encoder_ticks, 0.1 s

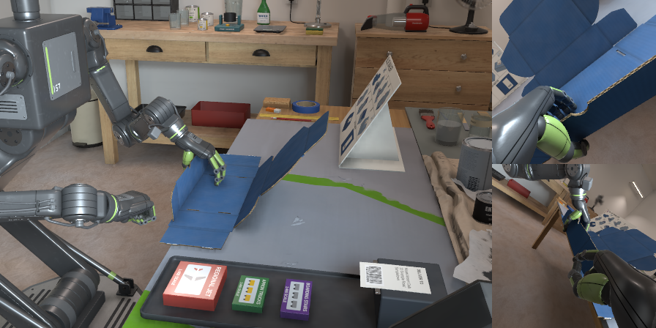R joints -9 55 -7 111 104 -53 -67, 357 -226 733, 14 35 -93, 35 86 38, 0, tips 33 78 95, 29 110 122, 5 41 64, -10 37 59, -22 38 55. L joints 17 12 -42 117 -7 -90 42, 436 55 734, 8 0 -100, -100 2 -8, 56, tips 16 -15 124, 21 -86 125, 4 -87 125, -12 -81 121, -28 -82 109. Torso joints 327. Base. Camera 768 -1213 1324, -15 91 -38, 99 17 0
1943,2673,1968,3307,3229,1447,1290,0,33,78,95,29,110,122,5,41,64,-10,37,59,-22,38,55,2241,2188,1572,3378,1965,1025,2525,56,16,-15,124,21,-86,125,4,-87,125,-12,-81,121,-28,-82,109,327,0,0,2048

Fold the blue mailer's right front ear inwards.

2045,2640,1898,3268,3191,1424,1318,0,33,78,94,28,109,122,5,41,64,-10,37,59,-22,38,55,2240,2187,1573,3370,1976,1021,2522,39,16,-17,124,21,-80,125,4,-82,125,-12,-78,121,-28,-81,109,326,0,0,2048
